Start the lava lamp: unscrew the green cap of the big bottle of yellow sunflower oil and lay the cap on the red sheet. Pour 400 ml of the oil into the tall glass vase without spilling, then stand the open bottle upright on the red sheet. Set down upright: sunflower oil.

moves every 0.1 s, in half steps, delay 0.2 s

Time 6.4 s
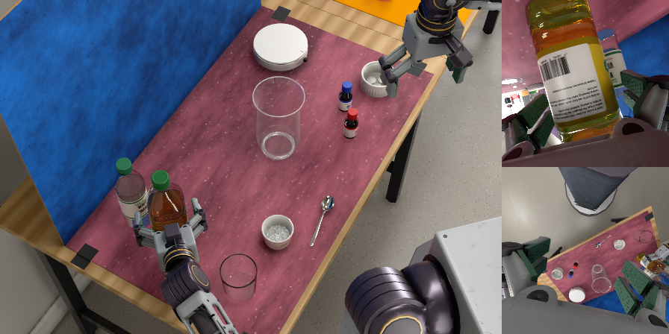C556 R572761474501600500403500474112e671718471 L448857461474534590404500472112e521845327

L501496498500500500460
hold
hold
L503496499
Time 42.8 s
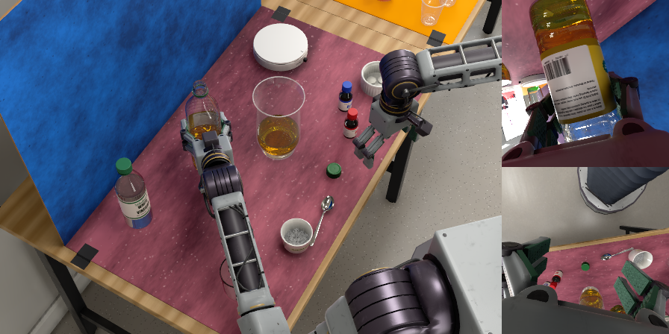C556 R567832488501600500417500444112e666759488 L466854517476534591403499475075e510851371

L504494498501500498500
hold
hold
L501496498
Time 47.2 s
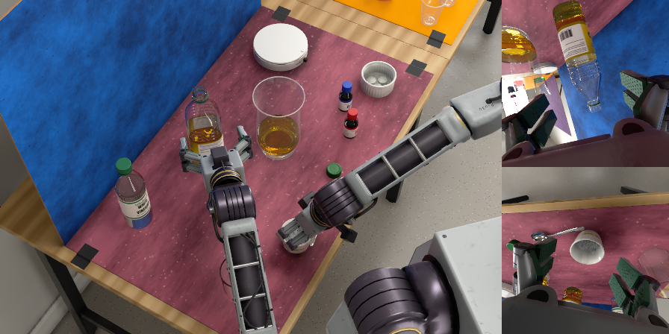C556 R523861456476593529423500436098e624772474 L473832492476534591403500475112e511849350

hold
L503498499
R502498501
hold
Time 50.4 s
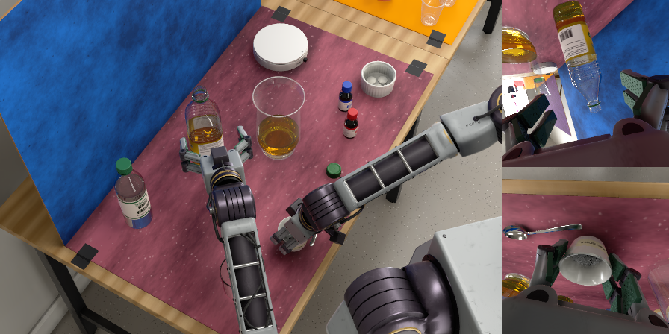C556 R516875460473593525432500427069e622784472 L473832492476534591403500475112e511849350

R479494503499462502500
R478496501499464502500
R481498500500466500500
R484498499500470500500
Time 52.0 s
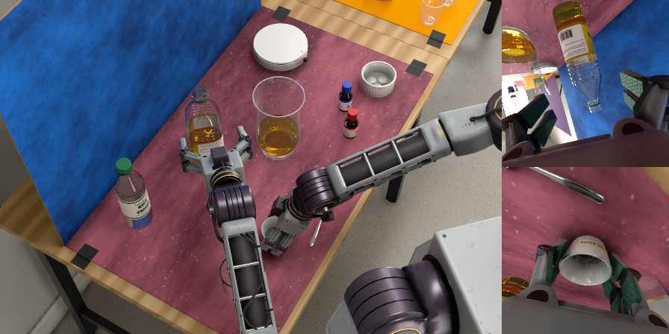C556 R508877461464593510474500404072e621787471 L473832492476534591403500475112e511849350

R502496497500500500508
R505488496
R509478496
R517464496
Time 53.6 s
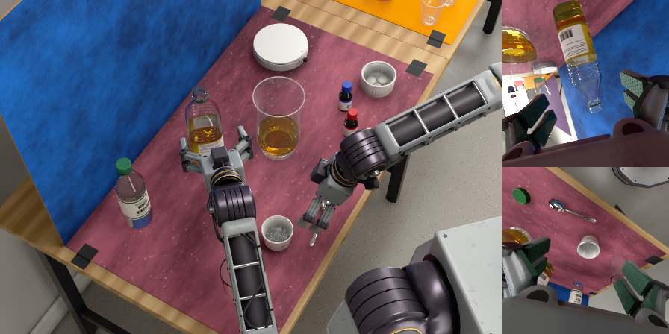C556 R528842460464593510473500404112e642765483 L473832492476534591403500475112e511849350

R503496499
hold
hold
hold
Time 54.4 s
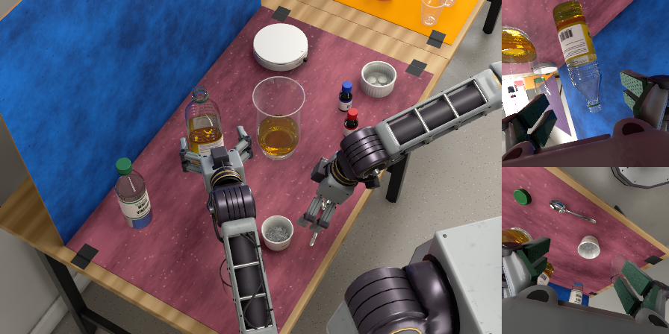C556 R528842460464593510473500404112e642765483 L473832492476534591403500475112e511849350

hold
hold
hold
hold
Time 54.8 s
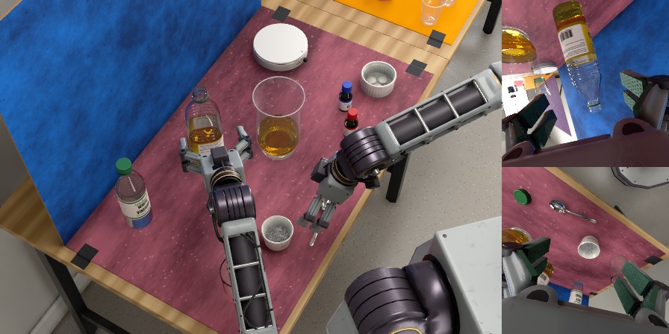C556 R528842460464593510473500404112e642765483 L473832492476534591403500475112e511849350

hold
hold
hold
hold
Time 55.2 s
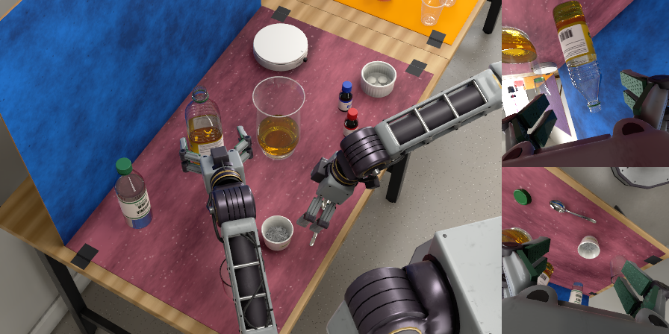C556 R528842460464593510473500404112e642765483 L473832492476534591403500475112e511849350

done
